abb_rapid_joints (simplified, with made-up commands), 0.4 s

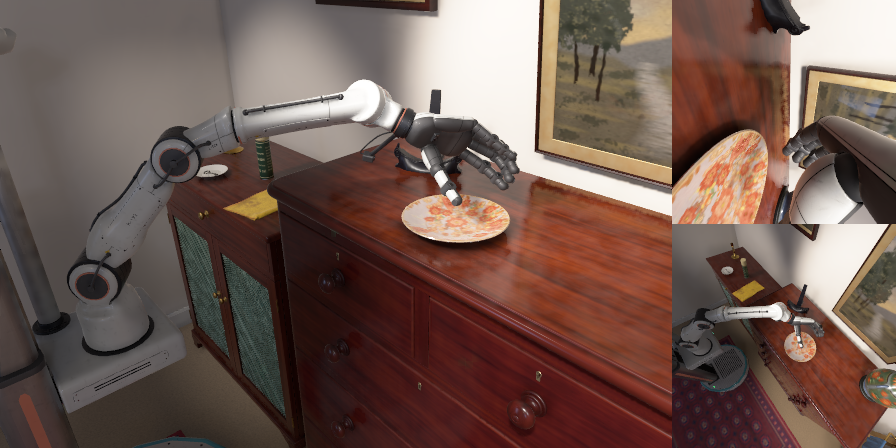R joints 34 34 51 -37 43 -51, 710 -562 1286, -6 -83 -56, 100 -5 -4, 125, tips 21 -7 177, 30 139 178, 5 139 178, -18 140 172, -39 137 151. Torso joints 516. Camera -141 -1214 1753, 53 72 -46, 79 -61 -6
MoveAbsJ [33.8,34.3,50.5,-37.4,42.9,-50.9], v10, fine, tool0;
g_MoveTo 125.0;
Set_thumb [20.7,-7.0,176.8];
Set_index [30.2,139.5,177.8];
Set_middle [5.2,139.3,177.6];
Set_ring [-17.9,140.2,172.3];
Set_little [-38.7,137.0,151.0];
Set_torso [515.8];

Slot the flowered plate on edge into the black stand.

MoveAbsJ [33.6,33.2,54.5,-38.2,39.9,-48.0], v40, fine, tool0;
g_MoveTo 124.9;
Set_thumb [20.8,-6.1,176.0];
Set_index [30.2,139.7,177.7];
Set_middle [5.3,138.9,177.5];
Set_ring [-17.8,140.2,172.2];
Set_little [-39.5,140.2,149.0];
